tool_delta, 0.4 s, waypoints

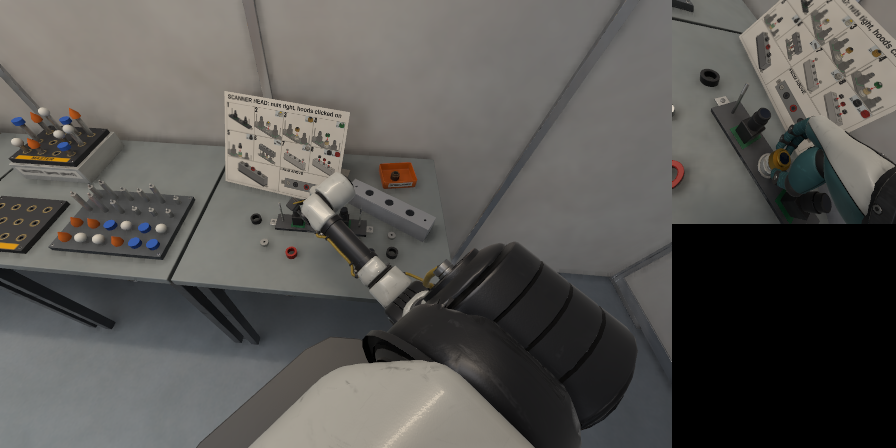R -48 658 537, 0 100 0, -33 0 94, 26, tips 15 25 124, 24 66 125, 6 66 125, -10 42 56, -22 41 51. Base. Head -41 53. Camera 1539, 0 80 60, 100 0 0

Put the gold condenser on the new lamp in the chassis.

R500498503500500500485t501516496i499492498m500493498r500499500l501500500 B500500500
